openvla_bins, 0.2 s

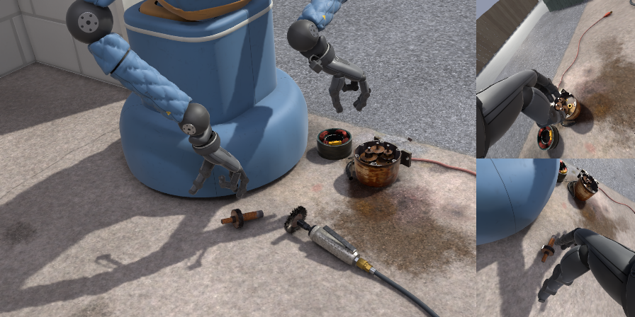R -54 77 1424, -23 88 43, 90 2 43, 96, tips 17 -13 122, 29 105 124, 6 107 125, -13 40 66. L 273 -130 1429, 10 83 55, -98 18 -9, 30, tips 17 -24 124, 26 -70 124, 6 -70 124, -13 -40 67. Camera 971, -10 -83 -55

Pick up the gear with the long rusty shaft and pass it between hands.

137 138 109 127 141 137 208 128 136 129 127 121 129 128 121 128 128 128 128 128 128 128 128 128 128 80 128 128 128 128 128 128 128 128 128 128 128 128
